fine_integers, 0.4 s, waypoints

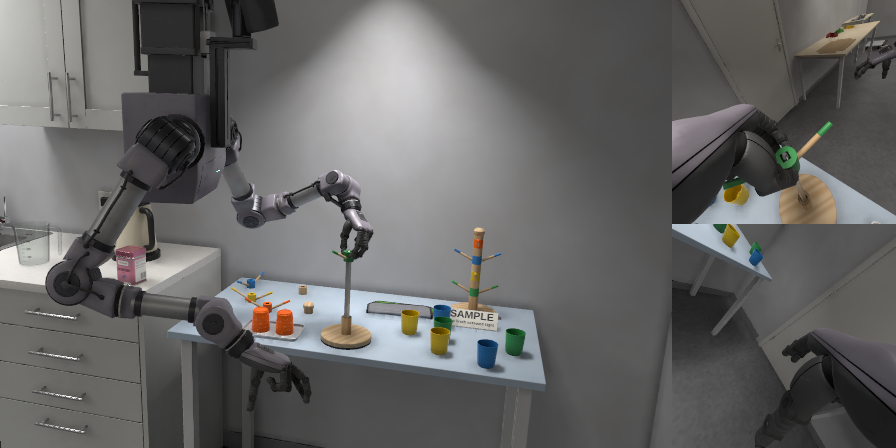R 303 -328 914, 17 -17 -97, 97 22 13, 96, tips 15 -12 123, 26 105 124, 5 106 125, -11 40 66, -27 37 59. L 430 277 1080, -24 -26 -93, -72 70 -1, 25, tips 15 -26 124, 22 -67 125, 5 -67 125, -12 -43 56, -28 -40 51. Base. Camera 469 -1487 1568, -5 97 -22, 100 5 3
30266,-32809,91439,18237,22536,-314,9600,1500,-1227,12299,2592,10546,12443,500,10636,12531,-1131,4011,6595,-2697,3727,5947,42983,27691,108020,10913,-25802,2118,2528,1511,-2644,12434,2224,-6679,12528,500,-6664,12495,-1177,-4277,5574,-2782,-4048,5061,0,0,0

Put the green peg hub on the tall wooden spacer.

30264,-32809,91440,18199,22547,-309,9600,1499,-1201,12307,2591,10539,12445,500,10631,12533,-1117,3957,6636,-2688,3729,5938,43020,27724,95603,10919,-25803,2114,1042,1659,-3834,12135,2127,-6109,12419,500,-6105,12304,-1157,-4201,5650,-2741,-3977,5122,3,14,2
